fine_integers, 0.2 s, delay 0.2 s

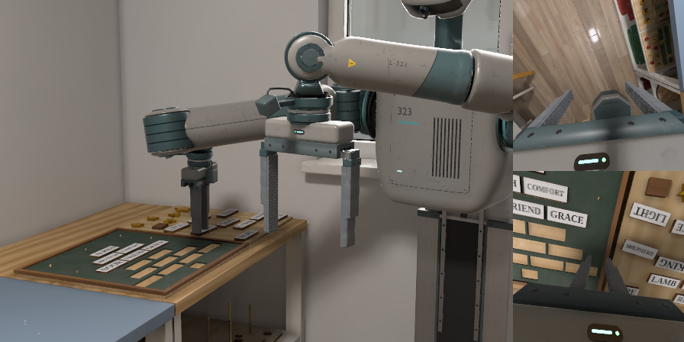R 153 -642 52, 0 0 -100, -95 -30 0, 33. L 709 92 272, 0 0 -100, 0 -100 0, 128. Camera 1659 752 572, -77 -61 -18, -62 78 0
15281,-64194,5192,25283,-18605,67,3329,70920,9172,27212,-31409,-8,37,12800

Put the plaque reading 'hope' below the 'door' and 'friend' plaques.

8099,-60491,5108,13588,-28266,-39,3329,70923,9148,27213,-31423,-26,32,12800
